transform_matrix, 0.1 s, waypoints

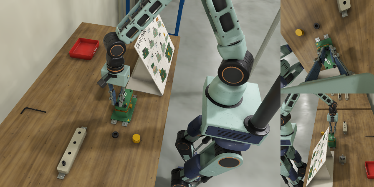R 459 92 103, 0 1 -100, 100 -8 0, 19. Base. Camera 254 703 822, 12 -68 -72, -98 -21 3
matrix: 0.084 0.996 0.004 0.459 0.996 -0.084 0.005 0.092 0.006 0.004 -1.000 0.103; gripper: 0.019
base: 0.000 0.000 0.000

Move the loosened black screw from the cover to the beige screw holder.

matrix: 0.325 0.946 0.006 0.458 0.946 -0.325 0.003 0.092 0.004 0.005 -1.000 0.103; gripper: 0.018
